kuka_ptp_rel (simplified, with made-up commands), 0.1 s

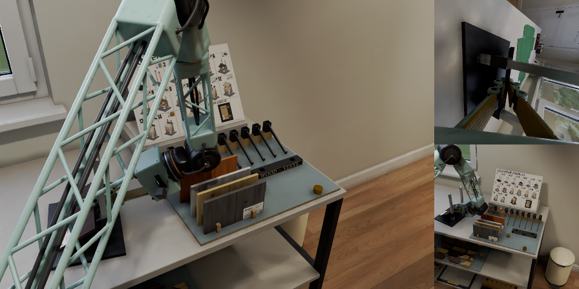R joints 49 48 116 55 72 102, 584 -239 82, 31 84 -44, 10 44 90, 8. Torso joints 43. Base. Camera -311 -94 809, 73 -44 -53, -50 -86 2

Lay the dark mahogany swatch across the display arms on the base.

GRIP(23.2)
